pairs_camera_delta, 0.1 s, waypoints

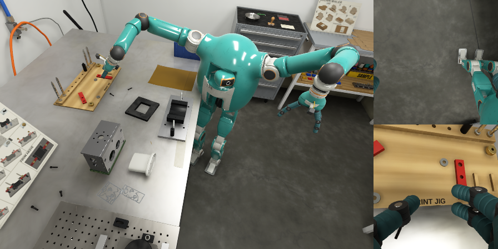R -491 -310 1251, -59 22 78, 20 -89 40, 36, tips 0 -27 146, 12 26 146, -12 26 147. L 466 -15 878, -8 66 74, -86 -42 28, 126, tips 0 75 145, 12 -74 147, -12 -74 147. Base. Camera 1804, 8 -66 -75

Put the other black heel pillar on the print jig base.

R: position x=-21 y=-12 z=+12 rotation rx=+1.2 ry=+0.0 rz=+6.0 grip=-1 thumb thumb_x=+0 thumb_y=+1 thumb_z=+0 index index_x=+0 index_y=-1 index_z=+0 middle middle_x=+0 middle_y=+0 middle_z=+0 | L: position x=+0 y=+0 z=+0 rotation rx=+0.4 ry=+0.0 rz=+0.1 | base forward=+0 left=+0 turn_left=+0.0
